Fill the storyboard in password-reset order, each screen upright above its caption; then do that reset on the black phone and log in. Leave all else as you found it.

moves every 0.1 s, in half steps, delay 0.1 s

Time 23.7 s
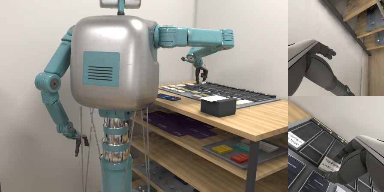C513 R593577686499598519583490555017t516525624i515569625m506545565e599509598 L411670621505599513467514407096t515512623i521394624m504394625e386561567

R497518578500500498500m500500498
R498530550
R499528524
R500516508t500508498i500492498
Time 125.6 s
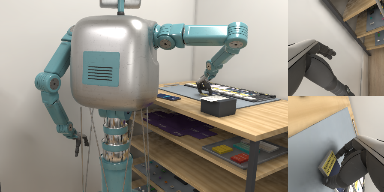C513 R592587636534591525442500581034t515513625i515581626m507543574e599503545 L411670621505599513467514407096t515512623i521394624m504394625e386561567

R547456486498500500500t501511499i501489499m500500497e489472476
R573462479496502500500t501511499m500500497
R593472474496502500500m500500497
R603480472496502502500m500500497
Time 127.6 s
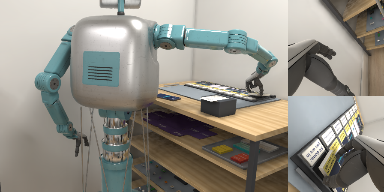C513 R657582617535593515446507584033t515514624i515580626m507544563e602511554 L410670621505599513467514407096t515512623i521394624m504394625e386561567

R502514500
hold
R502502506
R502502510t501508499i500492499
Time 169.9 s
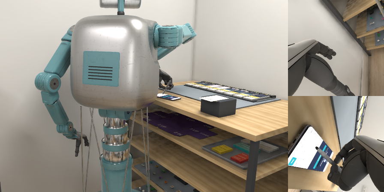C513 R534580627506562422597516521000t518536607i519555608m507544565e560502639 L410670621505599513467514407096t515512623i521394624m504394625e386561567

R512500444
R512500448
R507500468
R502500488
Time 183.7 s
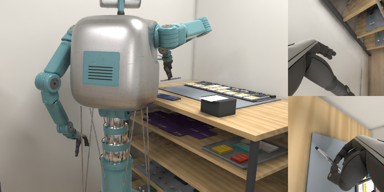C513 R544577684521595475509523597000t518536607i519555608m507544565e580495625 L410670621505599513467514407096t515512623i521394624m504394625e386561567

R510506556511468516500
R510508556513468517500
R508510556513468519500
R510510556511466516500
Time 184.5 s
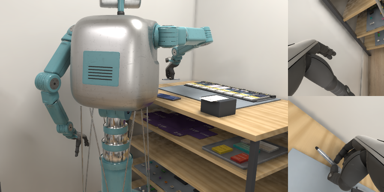C513 R547581710503600497461504592000t518536607i519555608m507544565e579511626 L410670621505599513467514407096t515512623i521394624m504394625e386561567

R509532572506486504500
R509544564
R506548540
R503544516
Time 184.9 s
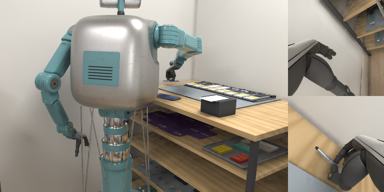C513 R549588724499600500454500589000t518536607i519555608m507544565e564523635 L411670621505599513467514407096t515512623i521394624m504394625e386561567

R504530504
R502520502
R500510502
R500506500
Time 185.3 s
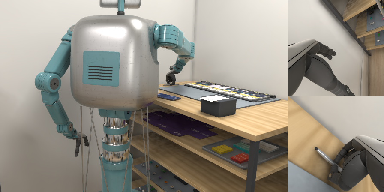C513 R549594725500600500454500589000t518536606i519555608m507544565e560526636 L411670621505599513467514407096t515512623i521394624m504394625e386561567

Rt501503499
hold
hold
Rt500501500i500498499
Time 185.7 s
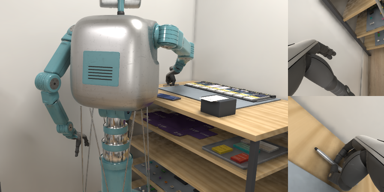C513 R549594725500600500454500589000t518536606i519555608m507544565e560526636 L411670621505599513467514407096t515512623i521394624m504394625e386561567

Rt499500500i500500501
Rt500499500i500501500
Rt500498500i500502500
Rt500498500i500503500
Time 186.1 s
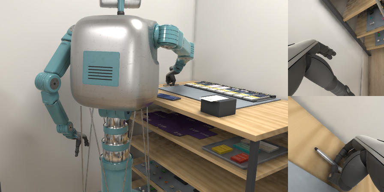C513 R549594725500600500454500589000t518535606i519556608m507544565e560526636 L410670621505599513467514407096t515512623i521394624m504394625e386561567

Rt500497501i500503500
Rt500495500i499508500m500499503
Rt500495500i498508500m500500506
Ri498507500m499499507
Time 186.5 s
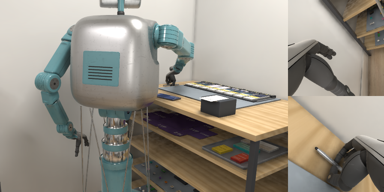C513 R549594725500600500454500589005t518532606i519561607m507544566e560526636 L411670621505599513467514407096t515512623i521394624m504394625e386561567

Rt500496501i499502501m499500506
R502494498t500496501i500499500
R502480498i500498500
R502458498t500496501m500500501
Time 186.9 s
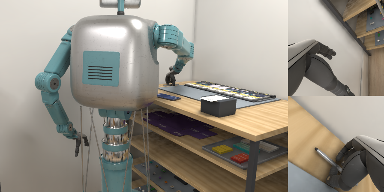C513 R549594725500600500454500589010t518529606i517565608m506543573e561525636 L410670621505599513467514407096t515512623i521394624m504394625e386561567

R498438498t500501500e536456493
R494422494t499495500i499507500e542444490
R489410482500500502500t499490500i499512500e551436478
R479410465t498487502i498514501e555430468
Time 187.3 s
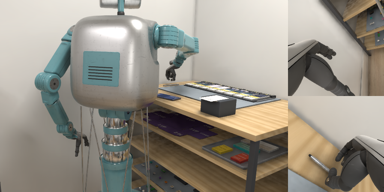C513 R548580724500600501454500589014t517526607i517567608m506543574e570515633 L411670621505599513467514407096t515512623i521394624m504394625e386561567

R468422443
R461440432i499505501
R459452430
R462464438
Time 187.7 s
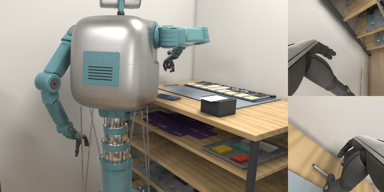C513 R542565712500600501454499589031t516515609i516579609m506543574e581501625 L411670621505599513467514407096t515512623i521394624m504394625e386561567

R470472451
R481482467e511476484
hold
hold
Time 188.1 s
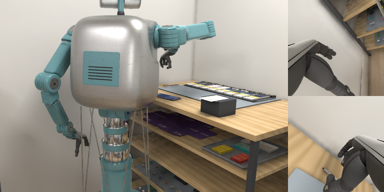C513 R537560703500600501454499589031t515514609i516579609m506543574e584496621 L410670621505599513467514407096t515512623i521394624m504394625e386561567

hold
R498500500
hold
hold
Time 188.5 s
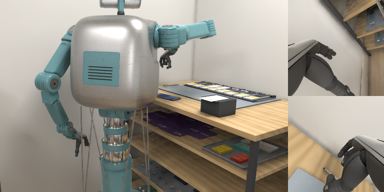C513 R537560703499600500454499589031t515514609i516579609m506543574e584496621 L411670621505599513467514407096t515512623i521394624m504394625e386561567

hold
hold
hold
hold
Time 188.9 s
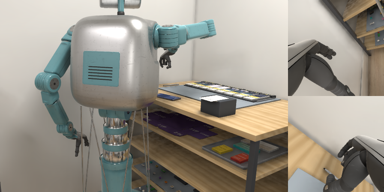C513 R537560703499600501454499589031t515514609i516579609m506543574e584496621 L411670621505599513467514407096t515512623i521394624m504394625e386561567

hold
hold
hold
hold
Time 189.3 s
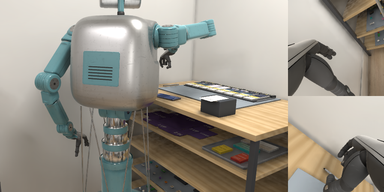C513 R537560703499600501454499589031t515514609i516579609m506543574e584496621 L411670621505599513467514407096t515512623i521394624m504394625e386561567

done
